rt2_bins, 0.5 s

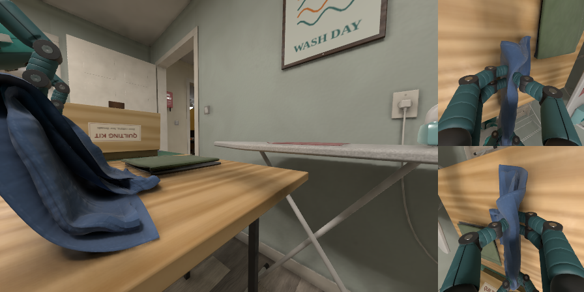R 387 126 150, 20 -38 -90, -38 82 -43, 3, tips 0 -10 143, 12 10 145, -12 10 145. L 536 196 150, 20 -40 -89, 39 -80 45, 3, tips 0 9 143, 12 -11 145, -12 -10 144. Base. Camera 175 -27 110, 95 -30 -6, -30 -95 0

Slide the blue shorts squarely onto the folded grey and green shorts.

0 142 102 167 121 127 128 255 128 128 128 128 128 128 128 128 128 142 102 167 123 124 128 255 128 128 128 128 128 128 128 128 128 128 128 128
